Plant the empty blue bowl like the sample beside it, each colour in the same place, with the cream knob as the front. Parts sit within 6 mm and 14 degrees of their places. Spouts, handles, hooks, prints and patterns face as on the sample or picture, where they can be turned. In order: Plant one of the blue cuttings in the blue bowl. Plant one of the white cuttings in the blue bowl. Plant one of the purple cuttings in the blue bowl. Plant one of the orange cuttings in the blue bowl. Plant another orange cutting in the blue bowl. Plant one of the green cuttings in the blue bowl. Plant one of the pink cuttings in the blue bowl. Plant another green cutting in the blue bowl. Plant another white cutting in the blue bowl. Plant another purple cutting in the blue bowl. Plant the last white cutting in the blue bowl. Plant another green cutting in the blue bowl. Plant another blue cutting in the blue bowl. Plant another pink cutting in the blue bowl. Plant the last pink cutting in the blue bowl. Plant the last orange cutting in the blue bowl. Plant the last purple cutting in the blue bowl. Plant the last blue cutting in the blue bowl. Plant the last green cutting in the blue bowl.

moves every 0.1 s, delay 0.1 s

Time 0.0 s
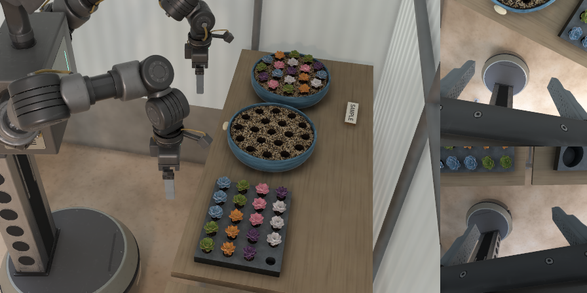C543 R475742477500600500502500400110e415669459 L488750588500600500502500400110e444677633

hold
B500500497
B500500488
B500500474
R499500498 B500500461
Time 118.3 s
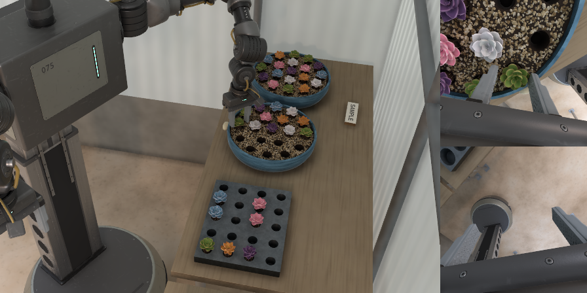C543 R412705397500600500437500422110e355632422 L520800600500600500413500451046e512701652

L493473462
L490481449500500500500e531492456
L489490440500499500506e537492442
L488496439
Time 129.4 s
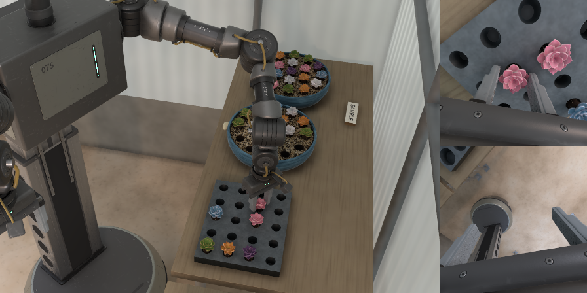C543 R412705397500600500437500422110e355632422 L535813518500600500417500444040e529711569

L500491500500500500497
L500482501500500500496
L502466504
L505456509
L513451520500501500500
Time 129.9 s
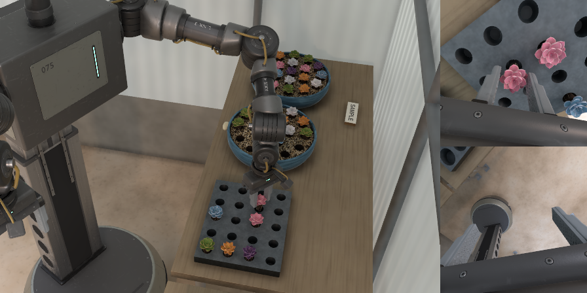C543 R412705397500600500437500422110e355632422 L535802519500600500417500444037e531704573

L519457532500502500497
L524467543500503500496e505474543
L528476548500504500508e503478544
L530484551500505500500
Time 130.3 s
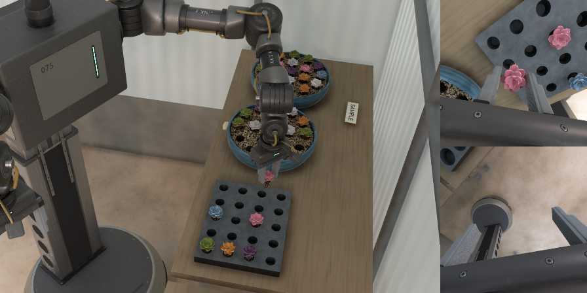C543 R412705397500600500437500422110e355632422 L544789533500600500415500447035e533695588

L530489551500505500508
L530494552501504500500
L531497552501504500500
L531500552500504500500
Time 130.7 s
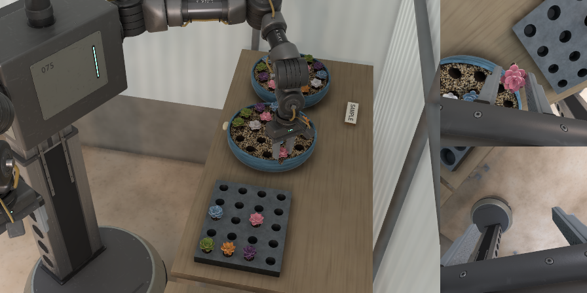C543 R412705397500600500437500422110e355632422 L554786550500600500412500452035e532692603

L531501553500504500500
L529503550500504500500e495498527
L526504544500504499500
L519504532500504499500
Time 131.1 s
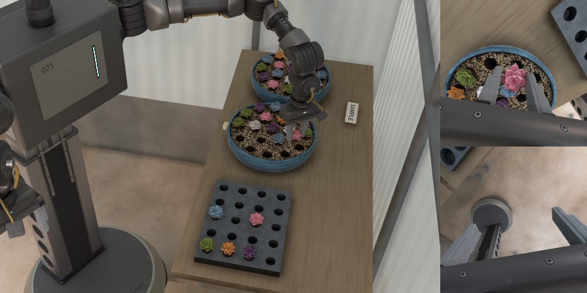C543 R412705397500600500437500422110e355632422 L566786571499600499409499458034e530692614

L512503520
L506502509
L502500503
hold
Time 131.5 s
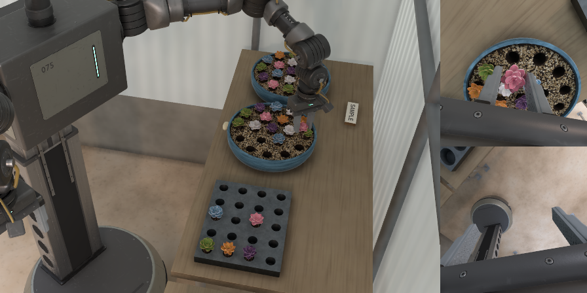C543 R412705397500600500437500422110e355632422 L570787577500600500409500459034e530693616

hold
hold
L499510500
L499521500
L499531501
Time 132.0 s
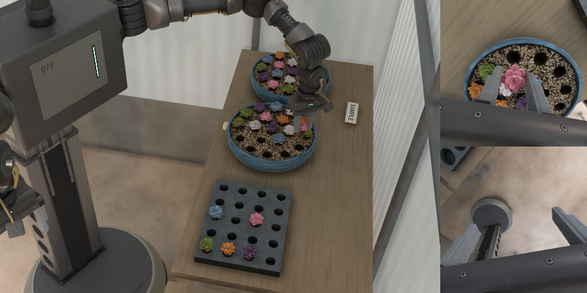C543 R412705397500600500437500422110e355632422 L569789577500600500409500459034e530695615

L501533500
L500531500
L500526500
L500518500
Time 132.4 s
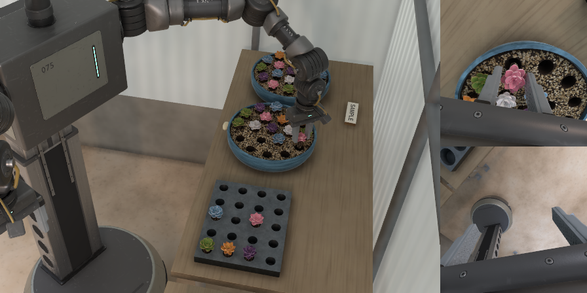C543 R413705397500600500437500422110e355632422 L569802577500600500409500459034e531701613

L500512500
hold
hold
hold
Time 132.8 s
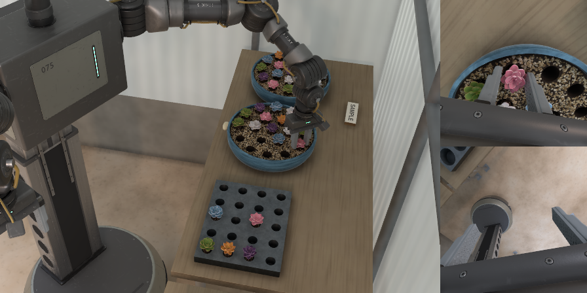C543 R412705397500600500437500422110e355632422 L569805577500600500409500459034e531703612

L500500501500500500511
hold
hold
L500500500
L500499500
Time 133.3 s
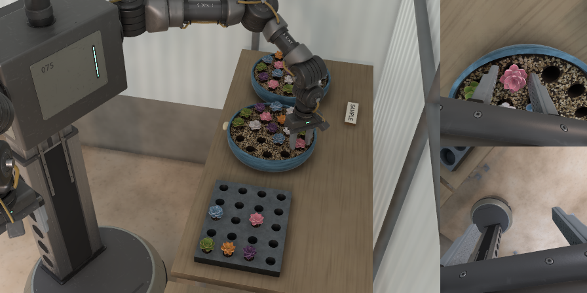C543 R412705397500600500437500422110e355632422 L570805577500600500409500459045e531703612

L500493500
L499484498
L495475489e501482500
L488470478e503481496
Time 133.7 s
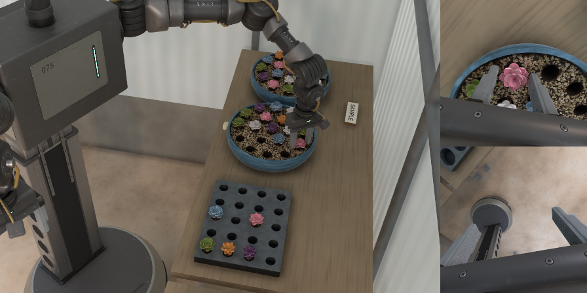C543 R412705397500600500437500422110e355632422 L569802576500600500409500459045e531700613

Re500500500 L481475464e503485487
L476484455501499501506
L474494450501497501500
L475495447500496500500
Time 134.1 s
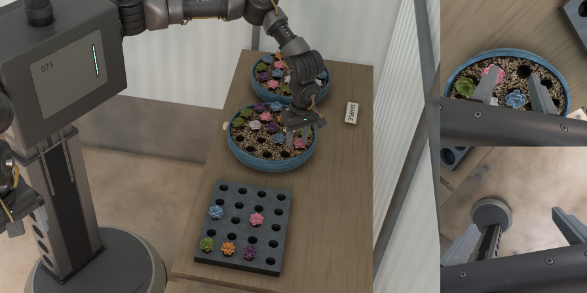C543 R412705397500600500437500422110e355632422 L561793560500600500409500458045e532696606

L473499448500496500500
L473500448500497500500e503501461
L472501448500497500500e501502459
L473502447499497500500e501503458
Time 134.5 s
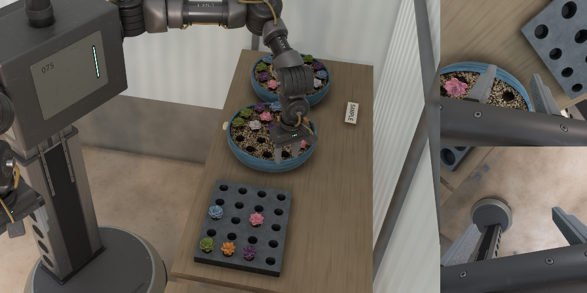C543 R412705397500600500437500422110e355632422 L552793543500600500411500454051e533697592

L473504448499496500500e498505458
L474505448500496501500
L474508449500496500500
L474509449500496500500
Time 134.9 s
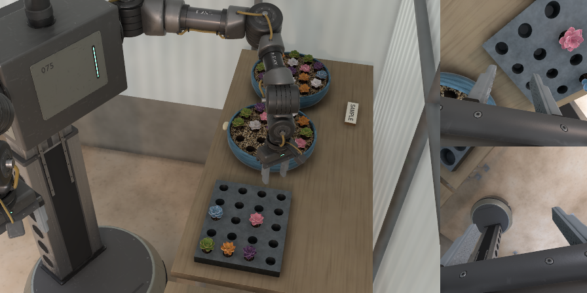C543 R412705397500600500437500422110e355632422 L541795521500600500414500449051e532699575

L476511453500496500500
L479511459500497500500
L484511471499498500500
L490509482499498500500
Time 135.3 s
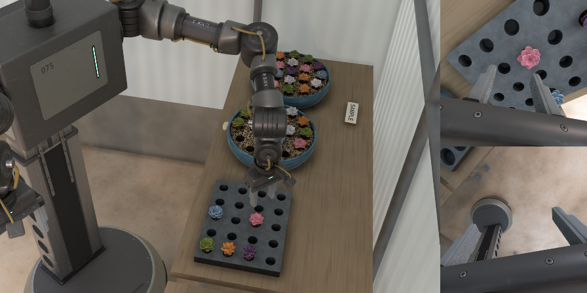C543 R412705397500600500437500422110e355632422 L533799506500600501416500446051e527704560

L496505492
L499502497
hold
hold
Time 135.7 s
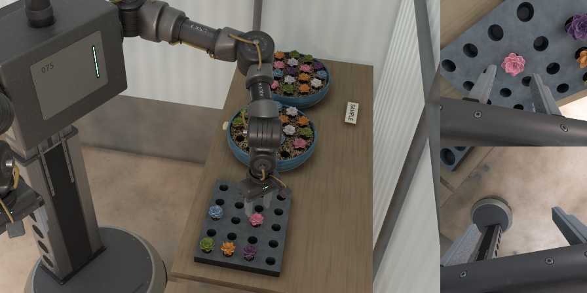C543 R412705397500600500437500422110e355632422 L531801503500600500417500445051e526706558

L500507500
L500516500
L500525501
L500527501500500500497e496514493
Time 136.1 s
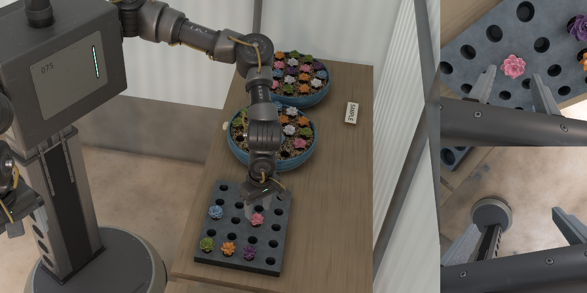C543 R412705397500600500437500422110e355632422 L531807503500600500417500445051e526709557

L500523500
L500516500500500500496
L500508500
L500503500500500499497
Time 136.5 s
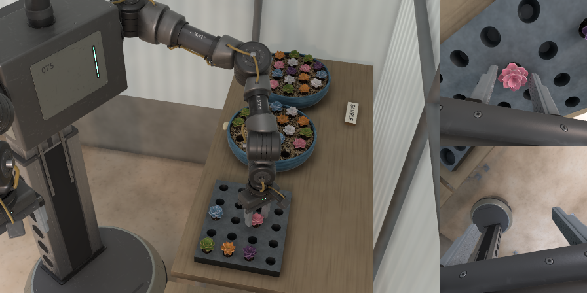C543 R412705397500600500437500422110e355632422 L532813503499600500417500445047e524712555

hold
L500500500500500500497
hold
L500500500500500500497
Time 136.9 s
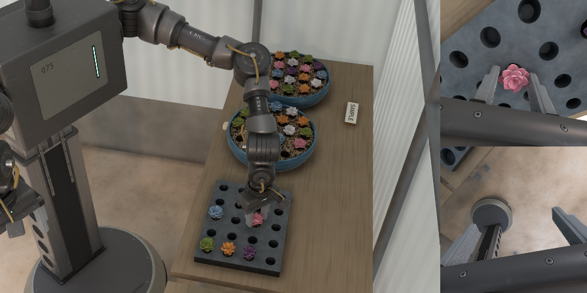C543 R412705397500600500437500422110e355632422 L532813503500600500417500445040e524713555

hold
hold
hold
L500492500500500500497
L500482501500500500496
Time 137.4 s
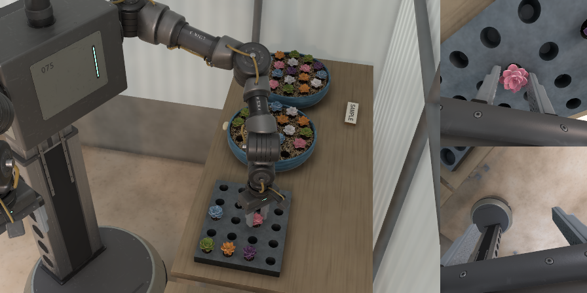C543 R412705397500600500437500422110e355632422 L531813503500600500417500445038e524712555

L501465505500500500508
L501455512
L502453527500501500508
L503459541500502501500
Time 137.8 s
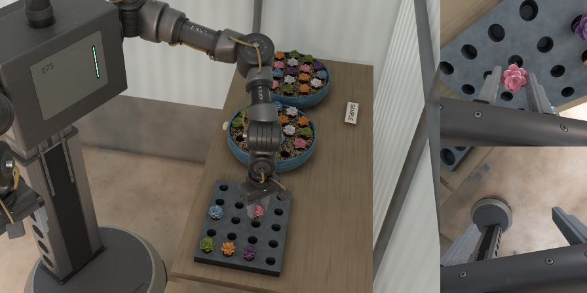C543 R412705397500600500437500422110e355632422 L532800506500600500417500445036e528703562

L504469552500504501500e514476554
Re500499500 L505477557500505501500e510474554
L505484560501506500500e507475555
L505489560501506500500e504482557
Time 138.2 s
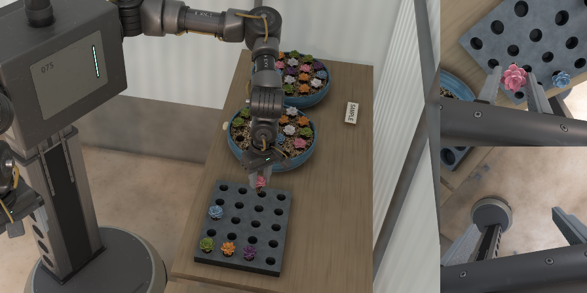C543 R412705397500600500437500422110e355632422 L534788528500600500413500450035e533693583

L504492560501506500500e500491557
L504495561500505501500e497493561
L505498562500505501500
L505499562500505500500
